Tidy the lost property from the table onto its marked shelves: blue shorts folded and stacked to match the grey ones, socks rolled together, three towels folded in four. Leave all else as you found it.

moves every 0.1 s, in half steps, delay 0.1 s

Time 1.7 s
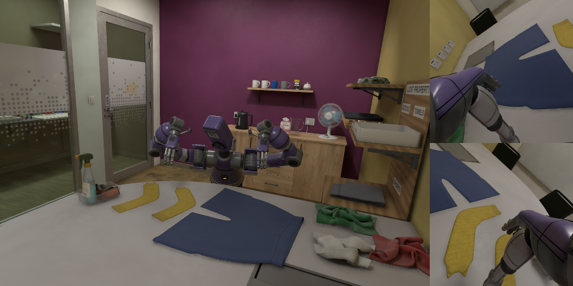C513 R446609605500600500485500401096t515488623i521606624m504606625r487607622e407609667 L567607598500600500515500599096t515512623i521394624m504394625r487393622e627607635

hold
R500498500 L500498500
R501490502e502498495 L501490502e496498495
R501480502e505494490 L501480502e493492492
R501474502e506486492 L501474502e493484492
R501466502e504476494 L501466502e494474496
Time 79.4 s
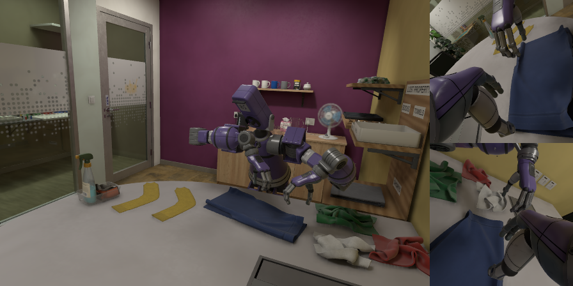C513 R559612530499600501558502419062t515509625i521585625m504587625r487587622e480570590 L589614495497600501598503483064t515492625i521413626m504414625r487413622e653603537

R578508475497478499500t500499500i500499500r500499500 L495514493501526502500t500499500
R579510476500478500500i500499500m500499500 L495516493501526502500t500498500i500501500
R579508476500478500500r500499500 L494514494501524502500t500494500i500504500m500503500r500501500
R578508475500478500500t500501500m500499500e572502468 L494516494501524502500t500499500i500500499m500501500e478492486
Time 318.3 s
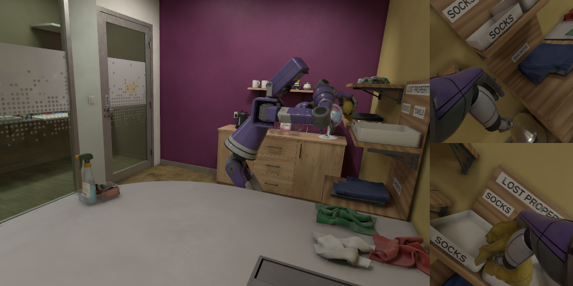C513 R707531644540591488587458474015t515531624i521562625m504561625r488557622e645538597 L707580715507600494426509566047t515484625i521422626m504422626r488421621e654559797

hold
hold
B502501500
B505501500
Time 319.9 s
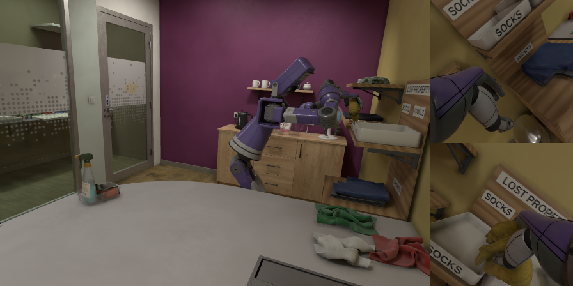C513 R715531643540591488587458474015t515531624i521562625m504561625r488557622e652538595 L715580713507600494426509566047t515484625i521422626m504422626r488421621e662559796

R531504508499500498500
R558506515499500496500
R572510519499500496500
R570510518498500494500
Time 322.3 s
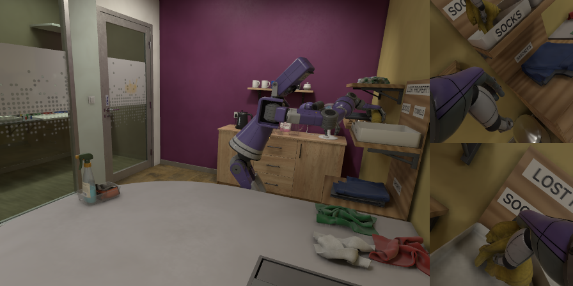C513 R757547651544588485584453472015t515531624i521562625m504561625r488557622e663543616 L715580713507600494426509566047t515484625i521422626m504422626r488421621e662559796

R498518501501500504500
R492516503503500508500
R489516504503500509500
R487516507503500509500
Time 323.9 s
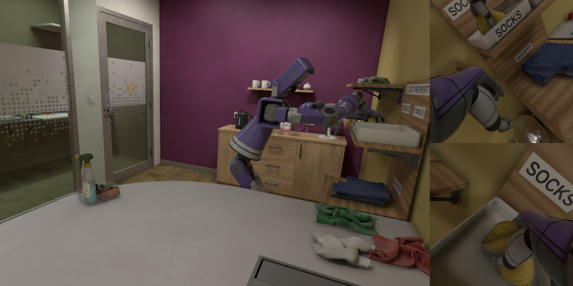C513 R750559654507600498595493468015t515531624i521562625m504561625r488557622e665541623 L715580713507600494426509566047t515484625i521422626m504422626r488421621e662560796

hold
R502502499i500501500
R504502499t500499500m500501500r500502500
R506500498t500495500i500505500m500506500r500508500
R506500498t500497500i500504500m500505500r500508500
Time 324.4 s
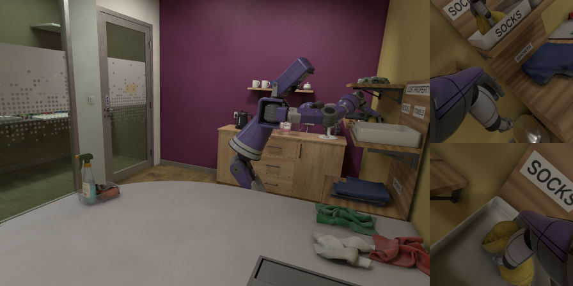C513 R751559654506600498595493468015t515531624i521562625m504561625r488558622e666540623 L715580713507600494426509566047t515484625i521422626m504422626r488421621e662560796

R506500498t500492501i500508501m500510501r500510500
R506498498t500497501i500503501m500505501r500505500
R506498498t500493500i500507500m500511500r500508500
Rt500499500i500501500m501505501r500502500
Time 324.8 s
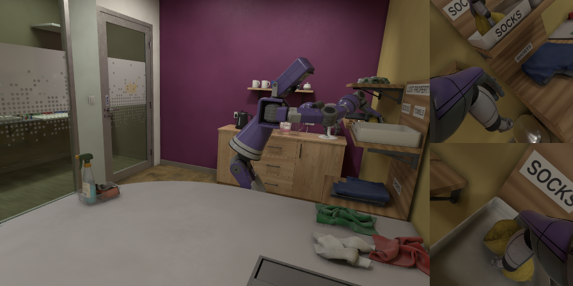C513 R752558653506600498595493468030t515524625i521569626m504569625r488568622e666540624 L715580713507600494426509566047t515484625i521422626m504422626r488421621e662560796

R504500499t500495500i500506500m501509500r500506500
R506498498t500498500i500502500m500504500r500502500
R506498498t500493500i500507500m500509500r500507500
R506500498t500498500i500501500m500502500r500502500
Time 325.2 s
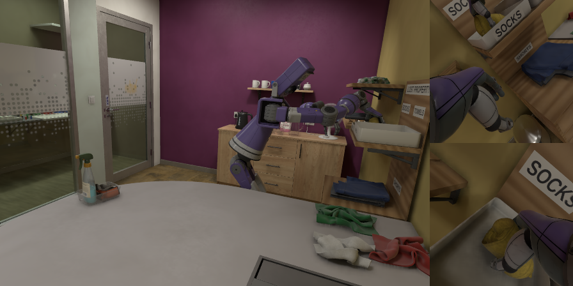C513 R753558653506600498595493468040t515520625i521574626m505577625r488574622e666539625 L715580713507600494426509566047t515484625i521422626m504422626r488421621e662560796

R506500498t500493500i500506500m500503500r500507500
R506498498t500498500i500502500m500498500r500502500
R504498499t500494500i500507500m500503500r500506500
R504500499t500498500i500502500m500501500r500502500
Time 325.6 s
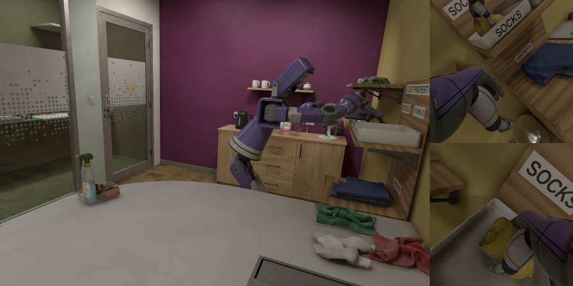C513 R754558652506600498595493468050t515514625i521579626m504581625r488580622e666539626 L715580713507600494426509566047t515484625i521422626m504422626r488421621e662560796

R506500498t500494500i500506500m500506500r500506500
R506500498t500498500i500502500m500502500r500502500
R504500499t500494500i500506500m500506500r500506500
R504500499t500497500i500502500m500502500r500503500
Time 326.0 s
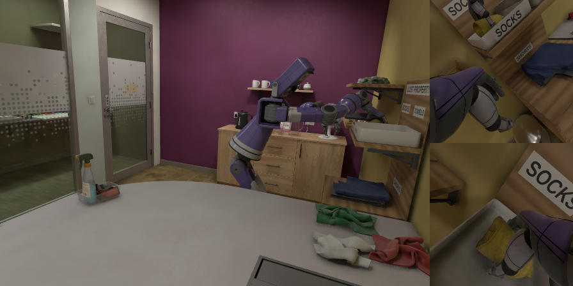C513 R755558652506600498595493468059t515510625i521584626m504584625r488585622e666538627 L715580713507600494426509566047t515484625i521422626m504422626r488421621e662560796

R506498498t500494500i500506500m500506500r500506500
Ri500503499m500503500r500503500
R500498500499500498500t500494499i500506499m500506500r500505500
R498496501i500504500
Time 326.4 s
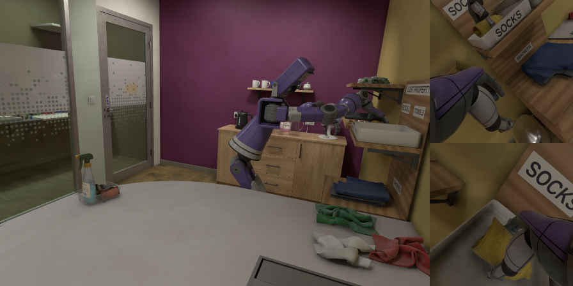C513 R756558652506600498595493468070t515505625i521589626m504589625r487590622e667538628 L715580713507600494426509566047t515484625i521422626m504422626r488421621e662560796

R496496499499500498500t500495500i500505500m500505500r500505500
R496496499499500496500t500498500i500501500m500502500r500502500
R496496499t500495500i500504500m500505500r500505500
R496492501499500498500
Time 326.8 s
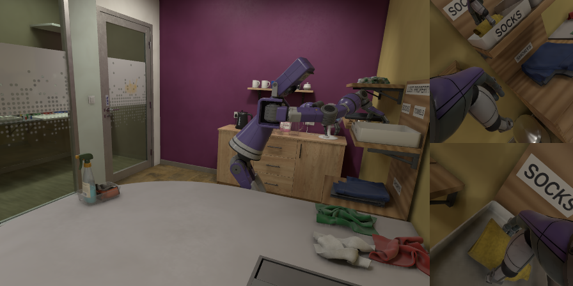C513 R755557652509600497594491468080t515499624i521594625m504594625r487595622e666538626 L715580713507600494426509566047t515484625i521422626m504422626r488421621e662560796

R496476501499500496500m500503500
R496460501498500494500
R498450501498500494500
R498448501498500494500
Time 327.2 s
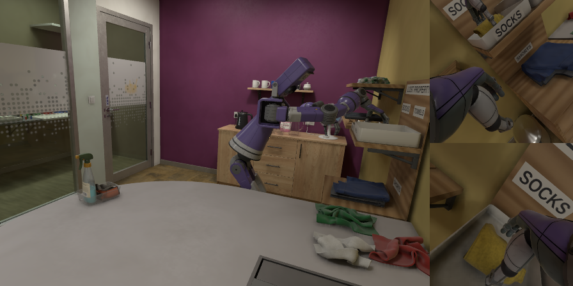C513 R754552652511599496594488468087t514495624i521598625m504598625r487599622e666537625 L715580713507600494426509566047t515484625i521422626m504422626r488421621e662560796

R498450501498500494500
R494452500498500494500t501503500i500498500m500498500r500498500
R473462488498500494500t501506501i500497501e491490469
R453472474t500503500i500498500m500498500r500499500e486500443
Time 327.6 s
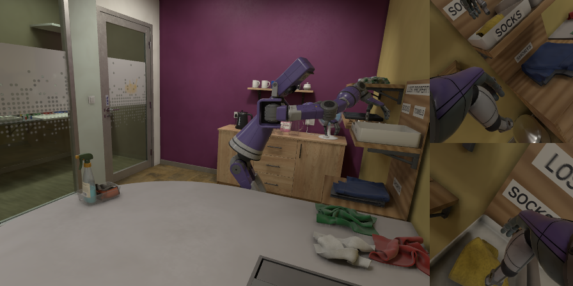C513 R754541652516599495594484469086t515496624i521597625m504598625r487598622e666531626 L715580713507600494426509566047t515484625i521422626m504422626r488421621e662560796

R443478465499500498500t500505500i500498500r500497500
R441478466499500498500t500513501i500493501m500496500r500494500
R439476466499500498500t500503500i500497500m500495500r500497500e474494437
R443480469t500507500i500496500m500497500r500497500e470486440
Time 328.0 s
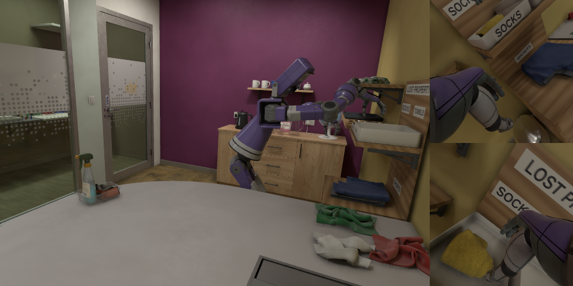C513 R743535646519598494593480469075t515504625i521593626m504595625r487594622e662532614 L715580713507600494426509566047t515484625i521422626m504422626r488421621e662560796

R463488479500500500500t501516499i500491500m500495500
Rt500497500i500502500m500499500
Ri500503499
R501500502
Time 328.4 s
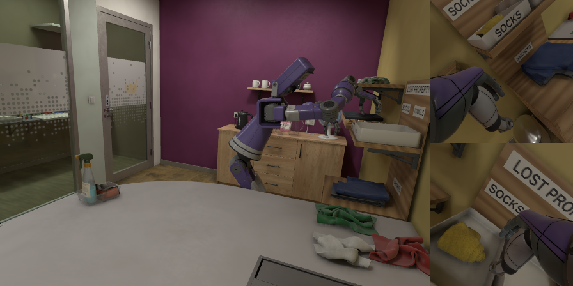C513 R735532641520598493593479469057t516515625i521586626m504590625r488591622e658531606 L715580713507600494426509566047t515484625i521422626m504422626r488421621e662559796

R497498497t500497499i500499499m500498500r500498500
R479498482501496502500i500498500m500498500
R461498467501494504500i500496500m500497500
R454498459501492504500t500502500m500499500r500497500
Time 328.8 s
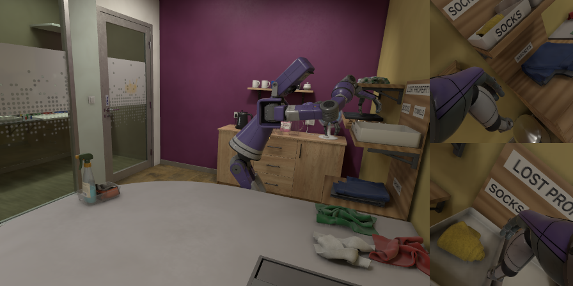C513 R733532640519598494593480470069t515505624i521589625m504589625r488590622e657531604 L715580713507600494426509566047t515484625i521422626m504422626r488421621e662559796

R452496460502492506500t500508500i500494500m500497500r500496500
R452498462502492506500t500502500i500498500m500499500
R454498461500492506500t500509500i500494500m500497500r500496500
R454496459500492506500t500501500i500499500r500499500e463498456
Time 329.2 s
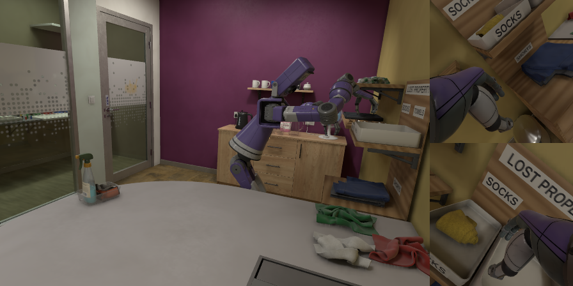C513 R723532632517599496595483475060t515510624i521584625m504587625r488586622e651533594 L715580713507600494426509566047t515484625i521422626m504422626r488421621e662559796

R453496457502492506500t500503500i500498500m500499500r500497500e452488449
R460502459502492506500t500508500i500495500m500497500e454492455
R469508460502492506500t499500500i500499500
R473512461500492506500t500501500i500498500m500498500r500498500
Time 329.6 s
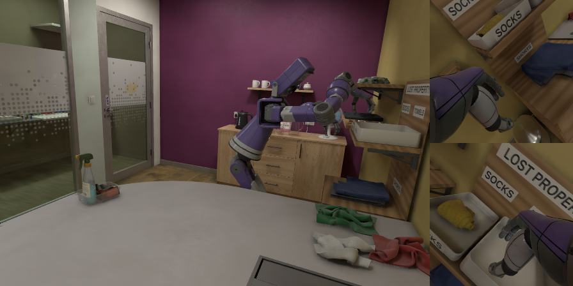C513 R713531623514599498597486481053t515514624i521581625m504585625r488583622e642533585 L715580713507600494426509566047t515484625i521422626m504422626r488421621e662559796

R475512460499492504500t500497500i500501500m500497500
R473512459501492504500t500498500
R474510463502492506500
R485506476t500499500
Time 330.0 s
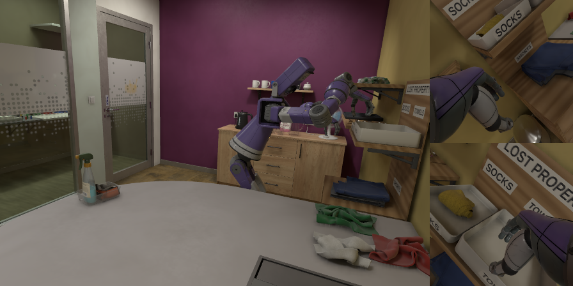C513 R707534615510599499599490487051t515514624i521580625m504581625r488582622e635536578 L715580713507600494426509566047t515484625i521422626m504422626r488421621e662559796

hold
hold
hold
B499499499
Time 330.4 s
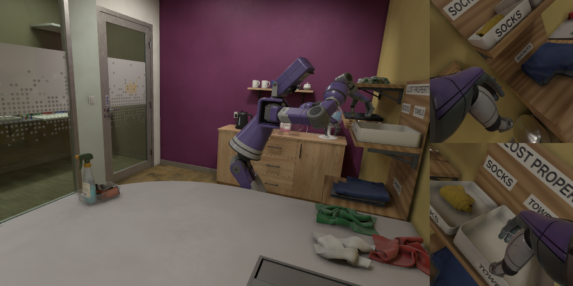C513 R705535612509600499599491489052t515513624i521580625m504581625r488581622e632537577 L715580713507600494426509566047t515484625i521422626m504422626r488421621e662559796

B492496494
B479489485
B465482475
B455478468
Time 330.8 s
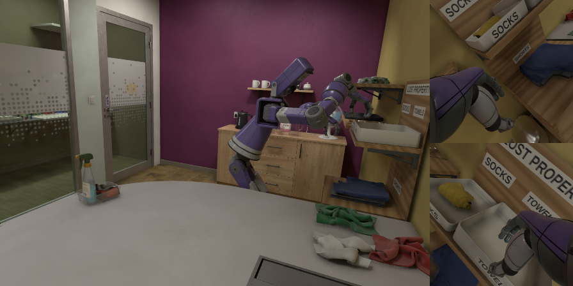C513 R701536609508600499599492487052t515513624i521580625m504581625r488581622e626536575 L713581710506600494427509568047t515484625i521422626m504422626r488421621e660559793

B451476465
B457479469
B466483475
B481490485
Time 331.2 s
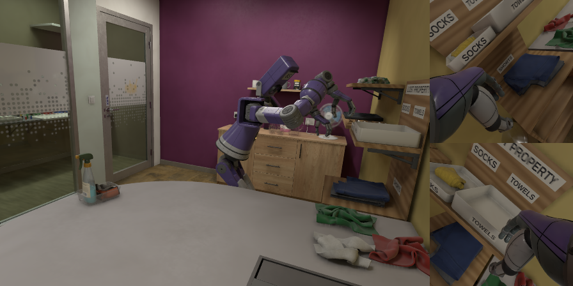C513 R668535595509600498597491477052t515513624i521580625m504581625r488581622e593536569 L690579695507600493434509575047t515484625i521422626m504422626r488421621e648559783

B494496492
B503497490
B507493478
B509487463
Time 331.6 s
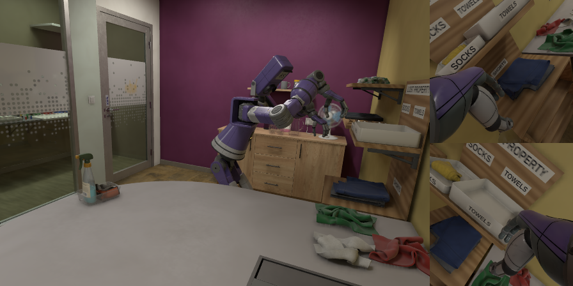C513 R660535591509600498596491474052t515513624i521580625m504581625r488581622e583537567 L685580689506600493437509577047t515484625i521422626m504422626r488421621e646559778

B510482451
B511478441
B513476433
B514474426
